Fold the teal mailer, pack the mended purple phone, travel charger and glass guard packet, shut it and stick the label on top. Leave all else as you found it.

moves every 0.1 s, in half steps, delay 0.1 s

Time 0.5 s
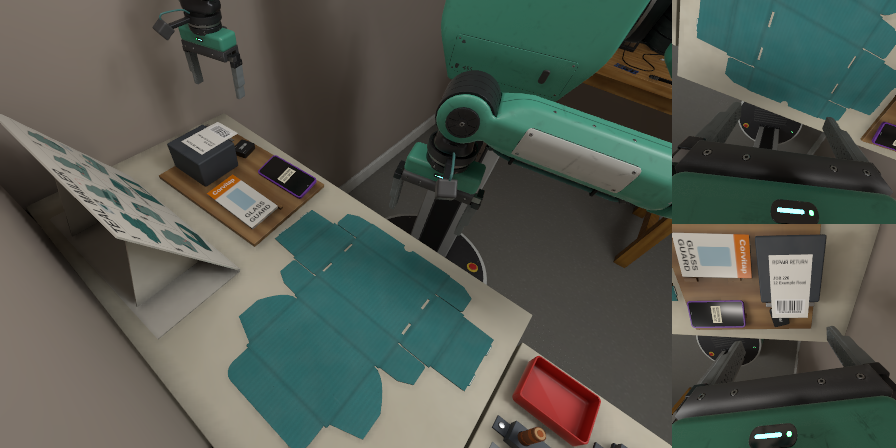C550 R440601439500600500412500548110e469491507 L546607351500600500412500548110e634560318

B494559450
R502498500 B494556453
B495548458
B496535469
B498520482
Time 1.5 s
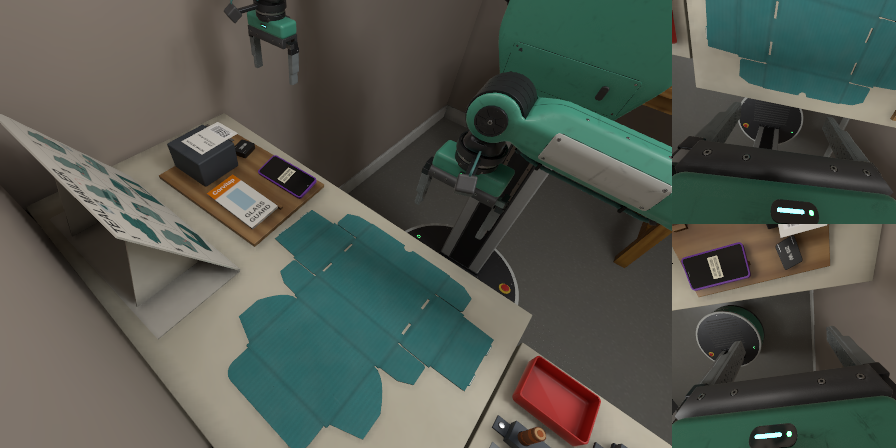C550 R467601458500600500422500563110e511491520 L556607352500600500422500563110e636560302

hold
hold
hold
hold
hold
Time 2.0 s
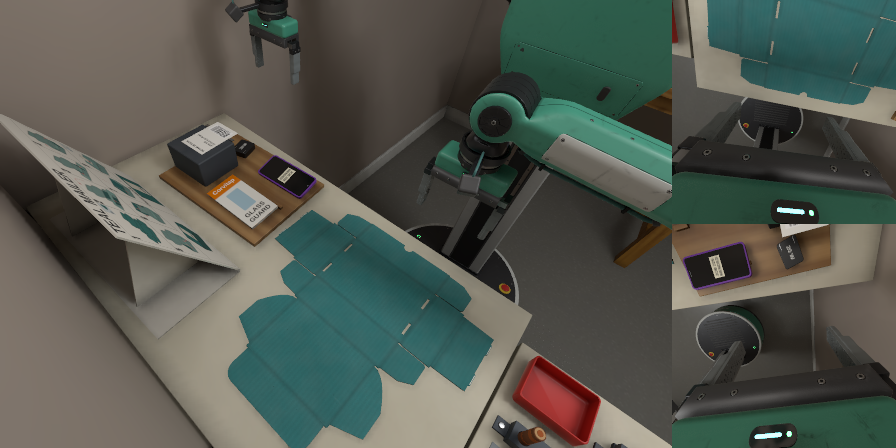C550 R468600458500600500422500563110e512491520 L557607352500600500422500563110e636560302

hold
L504498501
L504498507504500501500
L503500516510498500500e500502500
L504500522514496499500e500500500
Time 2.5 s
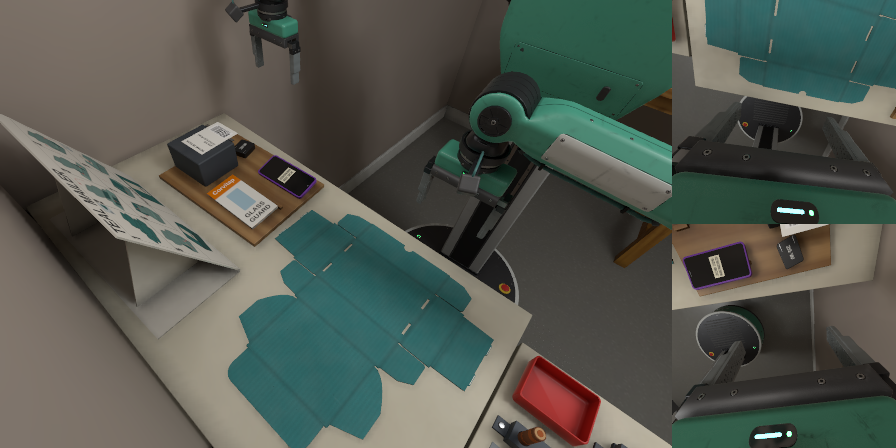C550 R468600458500600500422500563110e512491520 L557607353499600502422498563110e636560302

L506500527518494500500e502500500
L505498536524494499500e504502499
L507496544529492500500e506504499
L506490550533488500500e509504496
L505486556538486498500e509504496
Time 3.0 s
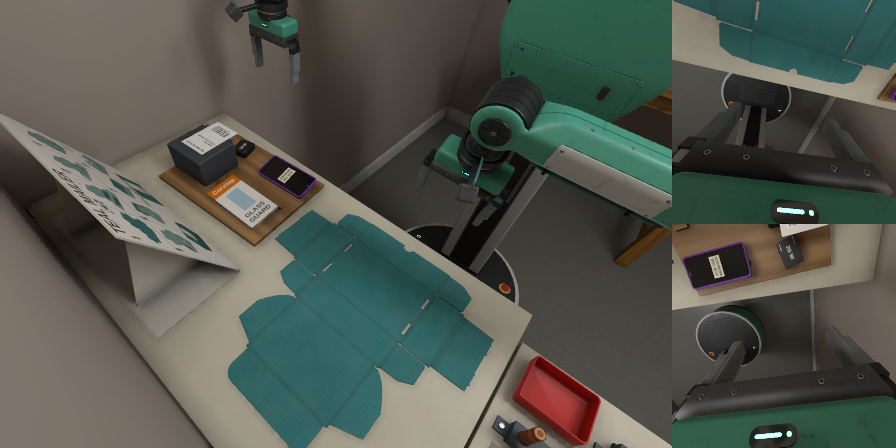C550 R468600458500600500422500563110e511491520 L558607362500597522418487556110e638560302

L502478561542484498500e511506496
L501470563546480497500e510508498
L497460564550478494500e513506495
L492450563556474493500e515506495
L487440558559470490500e515506495
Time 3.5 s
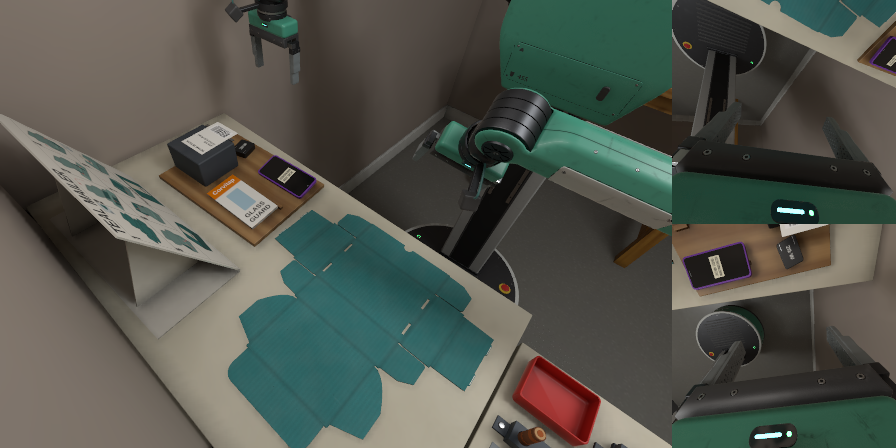C550 R468600458500600500422500563110e512491520 L557600378496581559410472533110e641561300

L482430553561464488500e519508494
L476420544562460483500e519506494
L468410533567458480500e518510496
L458404517571454476500e520512496
L451404498571452469500e520512496
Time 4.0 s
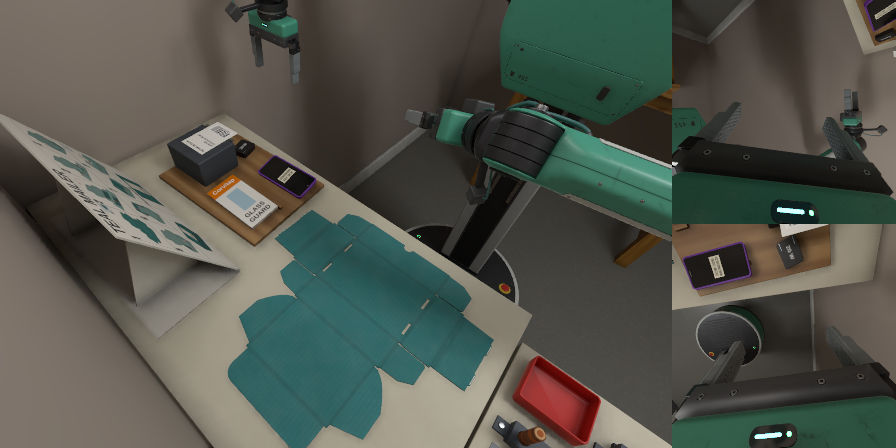C550 R468600458500600500422500563110e511491520 L549577389476534591403485480110e646563298

L446408476571450465500e522512496
L440418457572448461500e522512496
L436430437575446456500e524512495
L435448421576446452500e524510495
L438468404575448448500e522512498
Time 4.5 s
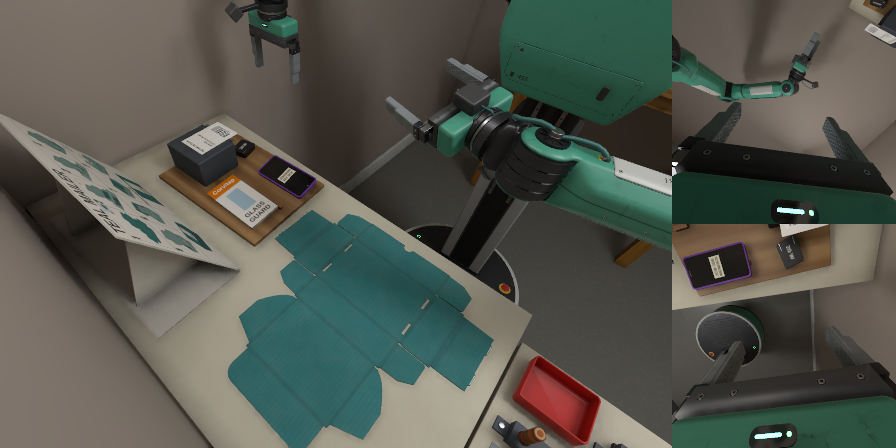C550 R468600458500600500422500563110e512491520 L532558377439493579428545447110e652564297

L442492393574448444500e524512497
L448516386575448438500e522512498
L457544380578446433500
L467566378583446428500e518512498
L483588383585444424500e514508499
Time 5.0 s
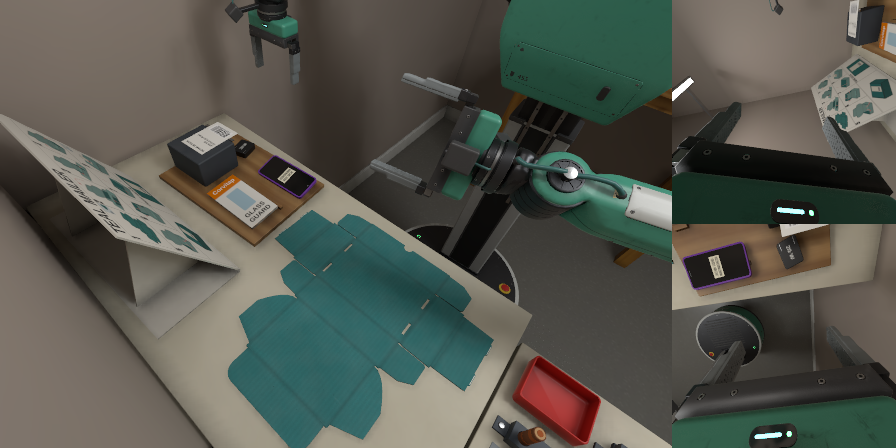C550 R468601458500600500422500563110e511491520 L519563350409496540484595473110e657566296

L499602394584444422500e510508500
L512602408583444426500
L518592417578442433500
L521578424574438442500
L527566433569434447500e481512508
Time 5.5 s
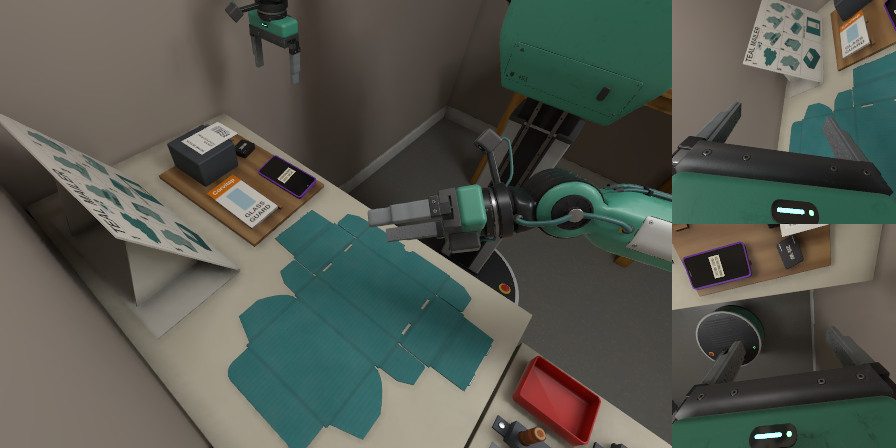C550 R468600458500600500422500563110e512491520 L520587325410543506539576551110e660569296

L537558440562432453500
L544548446556430456500
L551546457553430459500
L554540467549432460500e478512511
L558536474543436463500e480514510
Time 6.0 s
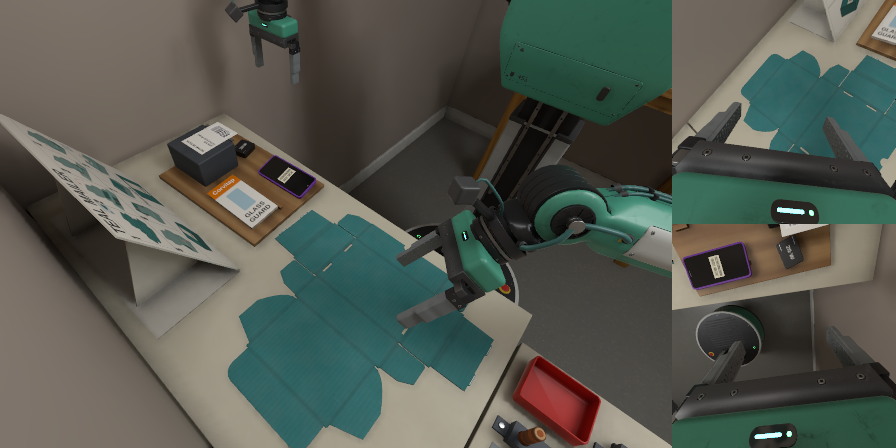C550 R468600458500600500422500563110e512491520 L529602311437577490511522597110e656572298

L559530480540438463500e482512510
L558522486534440465500e482512510
L560516492528444468500e483508507
L556514497522450469500e485508507
L553508498519454472500e485506507
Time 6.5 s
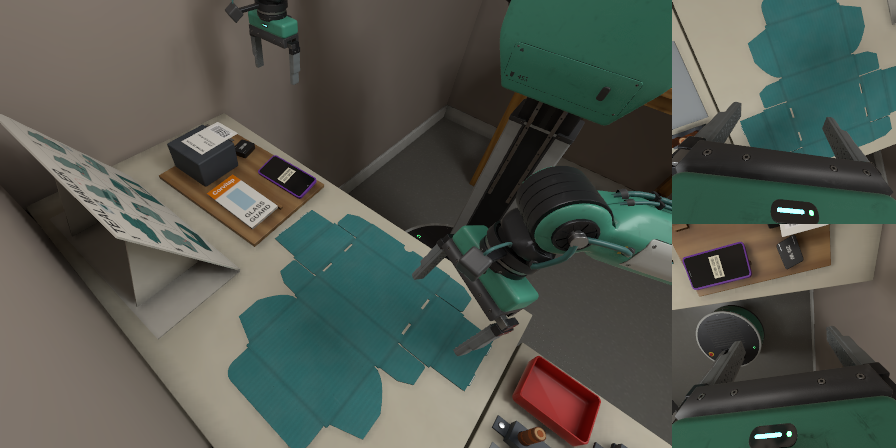C550 R468601458500600500422500563110e512491520 L544608307469595492461496592110e652575300

L547504501517460474500e485506507
L543502501514464477500e489506506
L539500502510470480500e489506506
L533498503509474482500
L527498503507480486500
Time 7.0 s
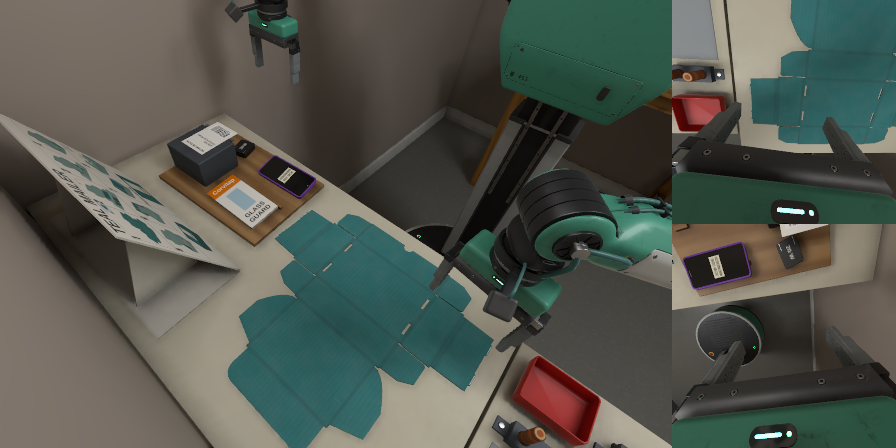C550 R468600458500600500422500563110e512491520 L555609307494600498431497572110e650577302

L523498502504484489500
L516498501502490491500
hold
L504498501
hold
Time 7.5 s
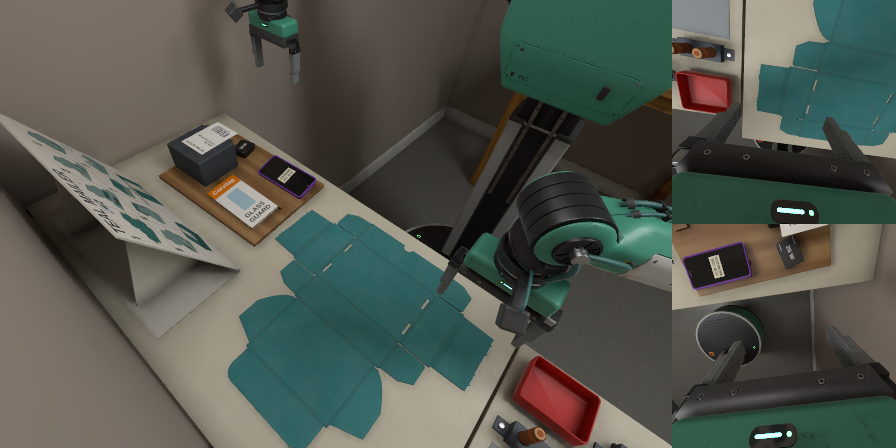C550 R468601458500600500422500563110e512491520 L558609307500600500425500566110e650577302

hold
hold
hold
L504498501
L506496501
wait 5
R502502500498502500500e495516505
R502506500496502499500e493528514
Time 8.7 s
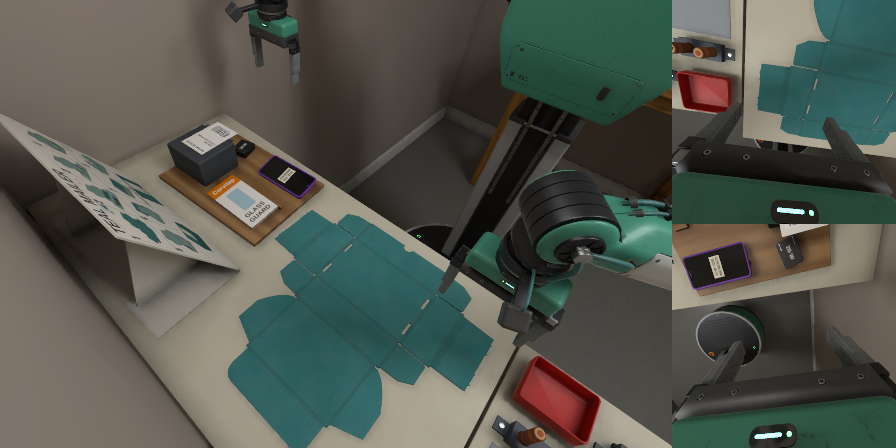C550 R468600458500600500422500563110e512491520 L559609307500600500425500566110e650577302

R502510498495504497500e490538520
R501512496495504497500e488546523
R504520491493506497500e487558527
R503522485491506498500e485570527
R504526479491506496500e483582528
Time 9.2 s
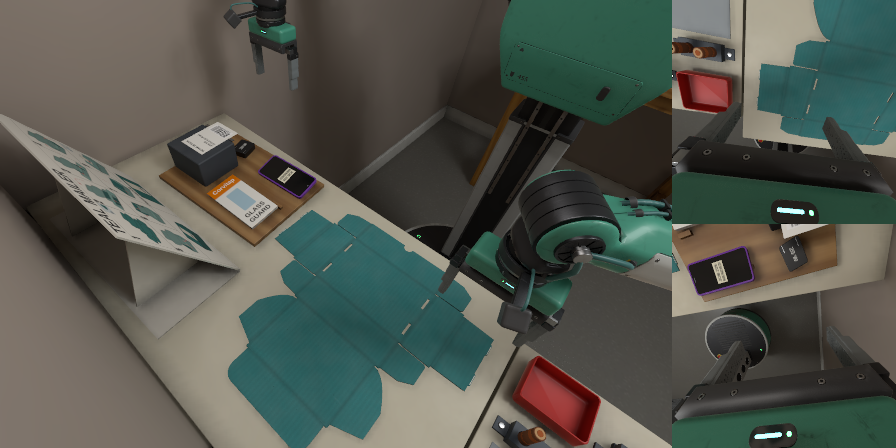C550 R468605456502600495425505566110e510500526 L559609307500600500425500566110e650577302

R504530471491506494500e480592524
R506532460489506494500e479602517
R508532449489504494500e477608509
R512534438489502494500e475612497
R514530426489500494500e470616482
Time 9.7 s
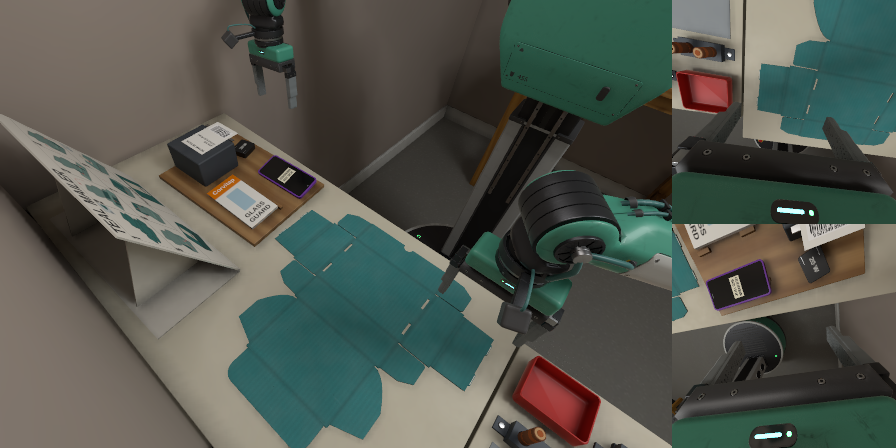C550 R469613446508599486429515569110e506523531 L559609307500600500425500566110e650577302

R517528413491500496500e469622469
R517522403491498496500e468618453
R522518396493498495500e467612435
R525510389495496497500e466600421
R527506391500496498500e468590411
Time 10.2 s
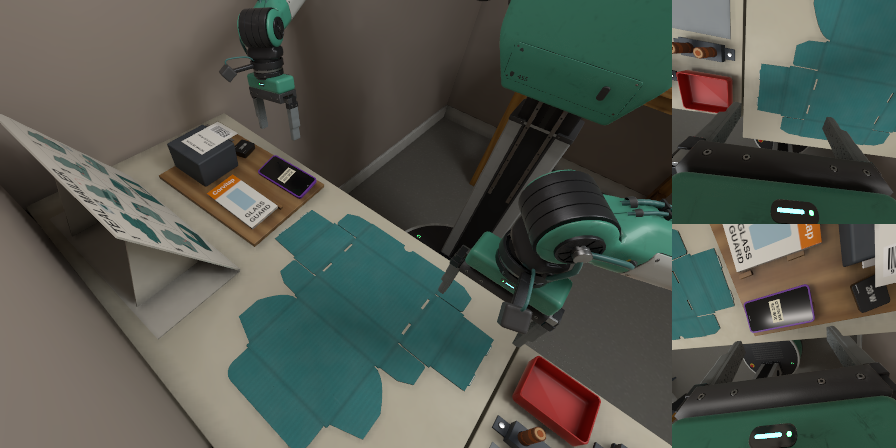C550 R473621422513597478429524566110e498551522 L559609307500600500425500566110e650577302

R529500392504496499500e470578400
R530496396506496501500
R531490402509496504500
R531486410511498506500
R530478416513498505500
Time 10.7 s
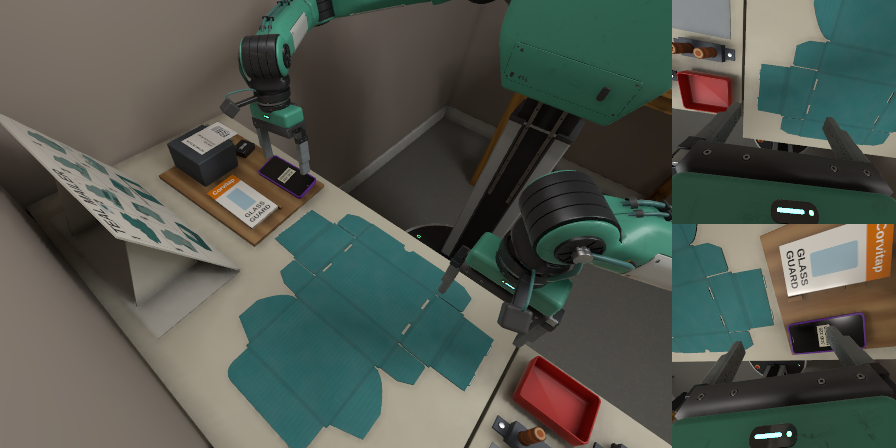C550 R480621394513598484427520565110e491570497 L559609307500600500425500566110e650577302

R529474421514498507500e486514393
R530470427512498510500
R528468435511498512500
R526470446508500511500
R521472455508500509500
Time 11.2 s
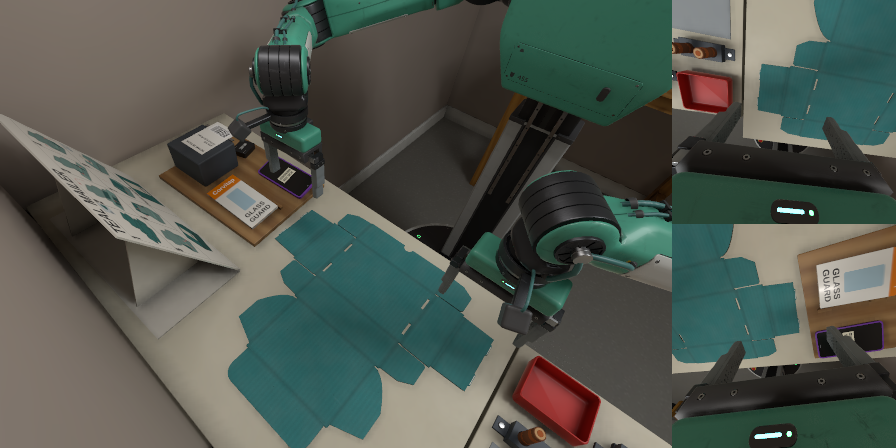C550 R486614375506600495425507566110e488574471 L559609307500600500425500566110e650577302

R519474463506500509500
R513478473506500507500
R509486484
R507492493500500502500
hold
